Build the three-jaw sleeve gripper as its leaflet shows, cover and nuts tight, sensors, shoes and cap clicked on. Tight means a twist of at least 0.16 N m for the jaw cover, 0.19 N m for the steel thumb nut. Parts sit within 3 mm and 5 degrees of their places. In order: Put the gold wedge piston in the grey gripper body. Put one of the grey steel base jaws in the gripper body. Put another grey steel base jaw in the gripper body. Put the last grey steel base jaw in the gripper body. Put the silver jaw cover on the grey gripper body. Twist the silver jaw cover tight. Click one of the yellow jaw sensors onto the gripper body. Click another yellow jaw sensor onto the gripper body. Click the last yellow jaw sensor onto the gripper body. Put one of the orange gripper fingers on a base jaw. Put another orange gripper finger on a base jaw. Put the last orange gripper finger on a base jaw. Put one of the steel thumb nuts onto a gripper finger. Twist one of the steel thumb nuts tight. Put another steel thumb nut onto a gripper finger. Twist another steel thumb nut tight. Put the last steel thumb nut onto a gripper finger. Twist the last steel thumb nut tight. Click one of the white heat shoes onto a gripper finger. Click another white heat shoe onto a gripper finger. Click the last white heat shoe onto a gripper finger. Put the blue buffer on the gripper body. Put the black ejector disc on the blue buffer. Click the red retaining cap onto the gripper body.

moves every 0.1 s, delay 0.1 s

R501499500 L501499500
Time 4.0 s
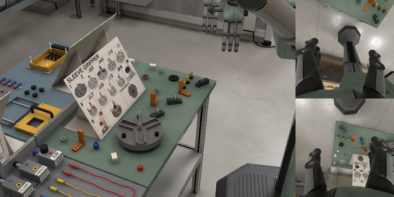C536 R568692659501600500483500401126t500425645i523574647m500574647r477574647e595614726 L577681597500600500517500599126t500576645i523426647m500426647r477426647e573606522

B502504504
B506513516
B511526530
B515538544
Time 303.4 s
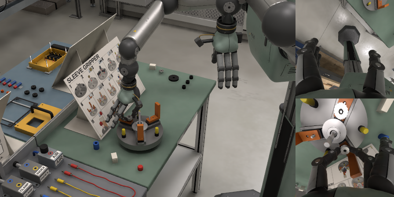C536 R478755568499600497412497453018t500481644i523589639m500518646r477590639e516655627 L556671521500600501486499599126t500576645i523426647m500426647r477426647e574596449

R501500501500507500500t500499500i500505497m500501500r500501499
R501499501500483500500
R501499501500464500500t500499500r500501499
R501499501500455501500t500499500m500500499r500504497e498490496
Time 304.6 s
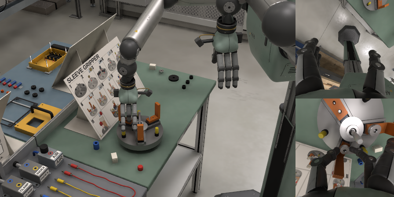C536 R478755568502600495506495400022t500479644i523601630m500519646r477601630e516647624 L556671521500600501486499599126t500576645i523426647m500426647r477426647e574596449

R502500501500536500500t500509498i500494505m500487496r500496503e500510503
R502500501500545500500t500511496i500494505m500483494r500494505
R502499501500547500500t500511496i500491507m500482494r500494504
R502499501500545499500i500495504r500496503e500511500
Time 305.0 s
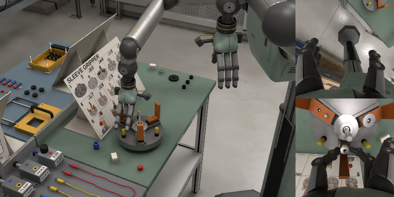C536 R478755568500600495462495407019t500481644i523596635m500518646r477595635e516651626 L556671521500600501486499599126t500576645i523426647m500426647r477426647e574596449

R502500501500546499500t500512496i500497502m500482493r500497502
R502500501500546500500t500511496m500483493
R502500501500543500500t500508497m500487495
R502499501500527500500t500502499m500495499r500502499
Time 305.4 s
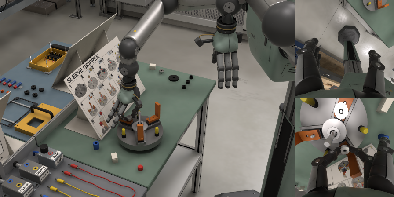C536 R478755568499600496412497452018t500481644i523589640m500518646r477588641e516655628 L556671521500600501486499599126t500576645i523426647m500426647r477426647e574596449

R502499501500507500500t500499500m500499500
R501500501500483500500i500500501m500500499e499492496
R501500501500464500500t500499500m500500499
R501499500500456501500t500498500m500500499
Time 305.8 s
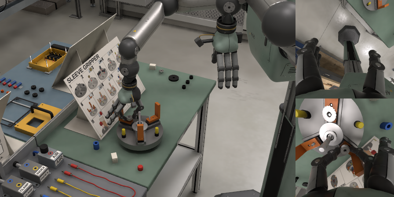C536 R478756568498600496407497464021t500480644i523590639m500519646r477589640e517656628 L556671521500600501486499599126t500576645i523426647m500426647r477426647e574596449

R501498500500454501500t500496500m500502500
R501498501500455500500t500492500i500505497m500506500r500504497
R500499501500455500500t500500501i500514489m500502501r500513489
R500499500499455501500t500501500m500498500r500512490e498487492
